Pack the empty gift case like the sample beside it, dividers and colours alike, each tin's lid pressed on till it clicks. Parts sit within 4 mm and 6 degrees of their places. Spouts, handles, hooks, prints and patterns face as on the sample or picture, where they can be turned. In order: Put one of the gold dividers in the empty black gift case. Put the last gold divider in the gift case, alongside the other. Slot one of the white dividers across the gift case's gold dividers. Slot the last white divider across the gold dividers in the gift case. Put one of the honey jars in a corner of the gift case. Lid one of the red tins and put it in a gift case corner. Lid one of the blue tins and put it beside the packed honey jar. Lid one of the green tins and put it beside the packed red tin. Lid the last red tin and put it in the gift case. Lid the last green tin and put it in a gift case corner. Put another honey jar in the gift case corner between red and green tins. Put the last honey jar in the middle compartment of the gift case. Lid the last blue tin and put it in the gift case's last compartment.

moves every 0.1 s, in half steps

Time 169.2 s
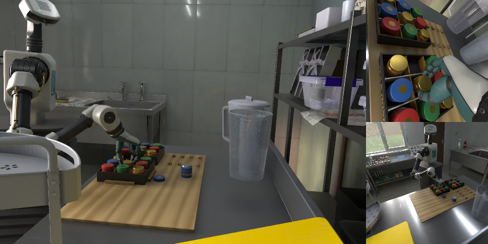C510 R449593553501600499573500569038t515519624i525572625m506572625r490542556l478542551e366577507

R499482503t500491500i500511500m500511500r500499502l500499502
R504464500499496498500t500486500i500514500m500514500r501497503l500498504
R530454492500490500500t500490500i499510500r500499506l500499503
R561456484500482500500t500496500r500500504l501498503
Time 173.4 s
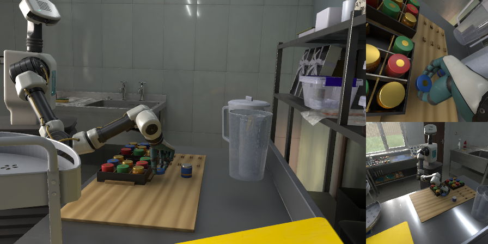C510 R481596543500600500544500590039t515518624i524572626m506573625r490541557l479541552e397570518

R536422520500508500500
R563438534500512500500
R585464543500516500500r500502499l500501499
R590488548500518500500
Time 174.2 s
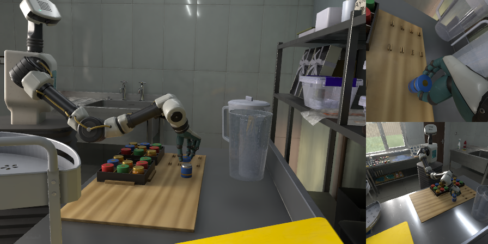C510 R507588555499600500559500581039t515518624i524572626m506573625r490543556l478542551e419559541

R510510506
hold
hold
hold
R498500501t501525494i499487497m499488496r500500501l501499501
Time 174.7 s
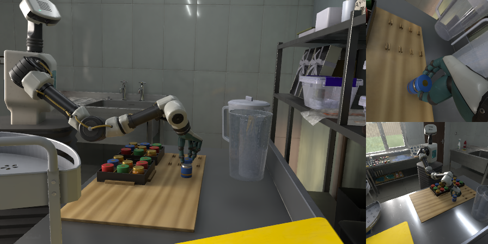C510 R508589556500600500559500581039t515518624i524572626m506573625r490543556l478542551e419558542

R498504501498500501500t503538487i498480494m499481493
R499508503t504542484i497478493m499479492
R499508503t505543484m500479492r500500499
R497508504i497478494l500500499
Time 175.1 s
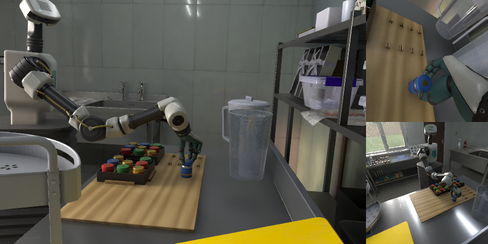C510 R508591556499600500559501581038t515519624i523572625m506572625r490543556l478541552e419558543

R496508502
R496508502
R498508501
R496510502
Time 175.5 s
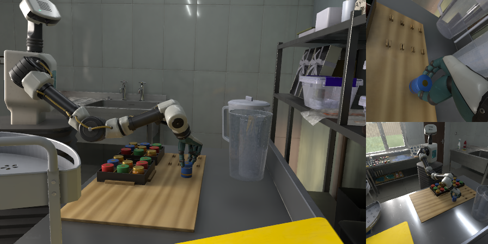C510 R508593556499600500559501581038t515519625i523572626m507572625r490543556l478541551e419559543

R498508501
R496508502
R496510502498500501500
R496514502
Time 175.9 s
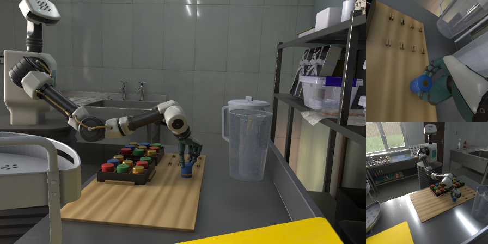C510 R508594556500600499559501581038t515519625i523572626m507572625r490543556l478541551e419559543

R496516502
R498518501
R498520501
R496522500
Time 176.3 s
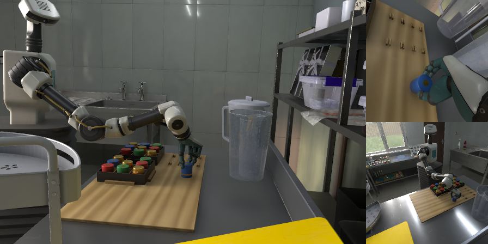C510 R508595556500600499559501581038t516519625i524571625m507572625r490543556l478541551e419558544

R496526500
R497528499
R501500502500500500500
R498498501
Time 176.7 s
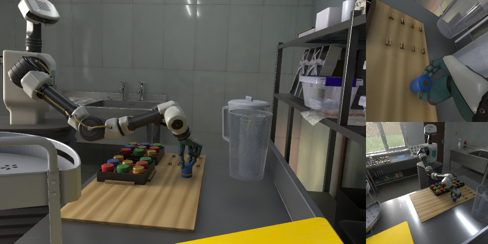C510 R508594556500600499559501581038t516519625i524571626m507572625r490543556l478541551e419559543

hold
R498502501
hold
hold
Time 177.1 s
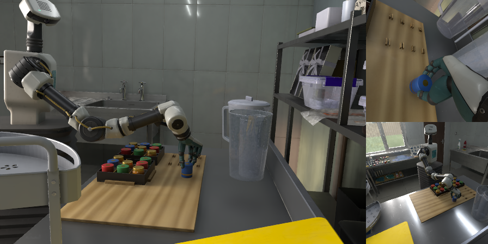C510 R509594556500600499559501581038t516519625i524572626m507572625r490543556l478541551e419559543

R496500502
R496486500499500503500t502537488i498481495m499482494
R494468501t501532490i498484496m499485495
R484444503t501527493i499486497m499487496r500501499l500501499
R467426509t501519496i499490498m499490497
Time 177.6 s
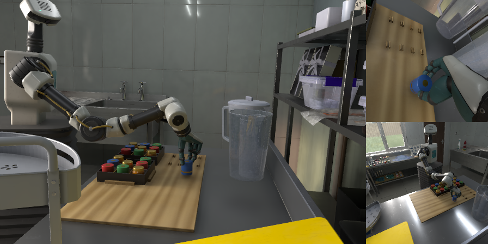C510 R508589556499600499559502581038t515519625i524572626m506572625r490543556l478542551e419558543

R438422514
R414430520
R395450522
R388468525503500501500
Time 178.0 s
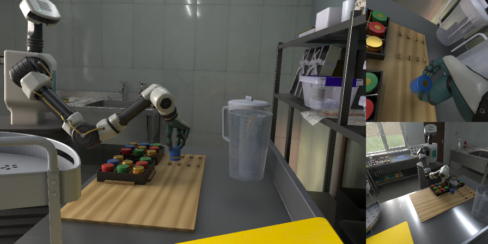C510 R493576559500600498559501581039t515518625i524572626m506572625r490543555l478542550e412566539

R384484527
R382492526
R382496526
R382498526
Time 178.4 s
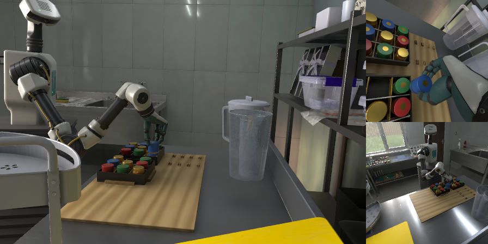C510 R471575564500600499559500581039t515518625i524572626m506572625r490543555l478542550e398576533

R392506526
R407518523
R435528516
R462532509
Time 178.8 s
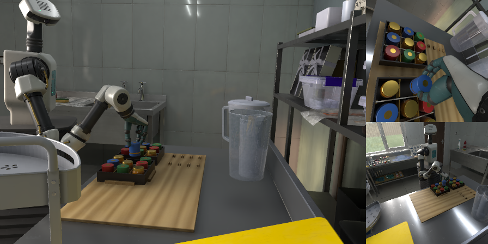C510 R452578568500600500559500581039t515518625i524572626m506572625r490543555l478542550e384583532

R487522504
hold
hold
hold
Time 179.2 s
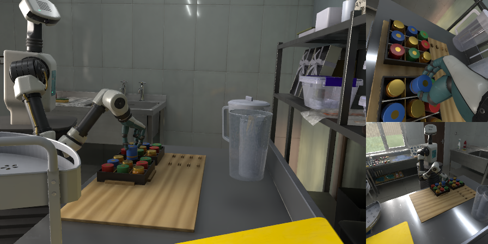C510 R451581568499600500559501581039t515518625i524572626m506572625r490543555l478542550e381584532

hold
R498512505499500503500
R496530506495500504500
R496546506
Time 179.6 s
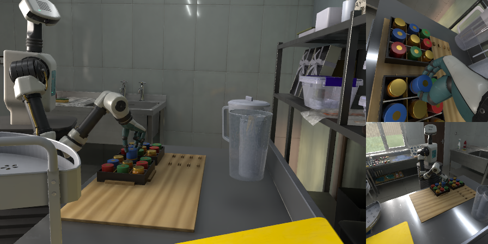C510 R451585568497600498559503581039t515518625i524572626m506572625r490543555l478542550e380585535

R497548504
R498540501
R498526501
Rt503520496i498489497r499500501l501500501
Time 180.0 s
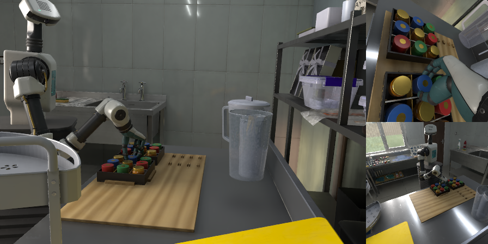C510 R451593568497600498559503581039t515518625i524572626m506572625r490543555l478542550e376587538

R499502503
hold
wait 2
R498498501500502500500t500510499i499495499m500495499
Rt500499500i500499500m500499500
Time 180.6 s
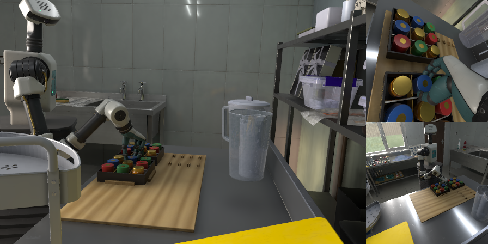C510 R451593569497600498559503580039t517517625i524572625m506572625r489543556l478542551e375588538

Rt500498500i500502500m500502500
R498494501t500497500i500504500m500504500
R498482501t500492500i500511500m500511500r500499502l500499501
R498462501500498500500t499493500i500511500m500512500r500498506l501498505
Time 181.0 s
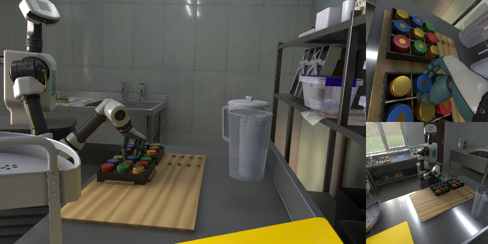C510 R451592568497600498560503580050t516513625i524577626m506577625r489543557l478542551e376587538

R498438501i500507500m500508500r500499504l500499503
R499418498t499499500m500502500r501497504l501498505
R501402488r500499504l500499504
R502392477t499501500r500499504
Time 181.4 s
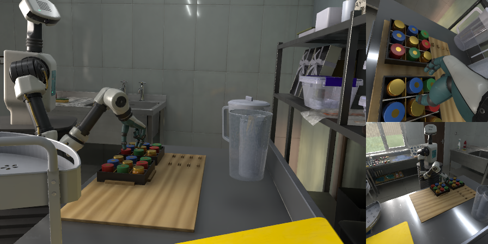C510 R451580568497600498559503581061t515508625i524584626m506585625r490540562l479540556e385583533

R502396463l500500502
R501412457r500500502
R501440455
R500464462
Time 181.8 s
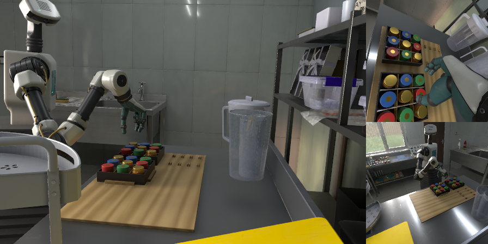C510 R451561559497600498559504581060t515509625i524584626m506584625r490540566l478539559e392567508

R498484479
hold
hold
hold
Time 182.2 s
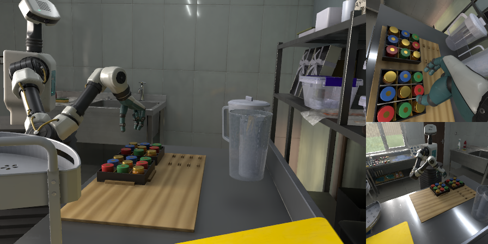C510 R451559556497600498559504581060t515509625i524584626m506584625r490540566l478539559e391561500

hold
hold
hold
hold
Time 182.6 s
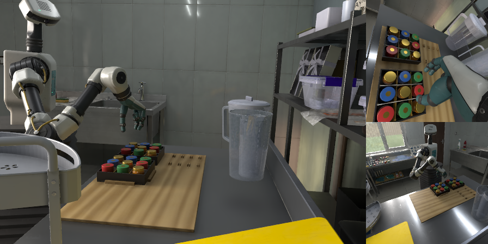C510 R451559556497600498559503581060t515509625i524584626m506584625r490540566l478539559e391561500

hold
hold
hold
hold
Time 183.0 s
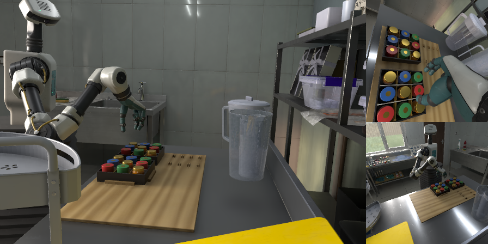C510 R451559556497600498559503581060t515509625i524584626m506584625r490540566l478539559e391561500

done
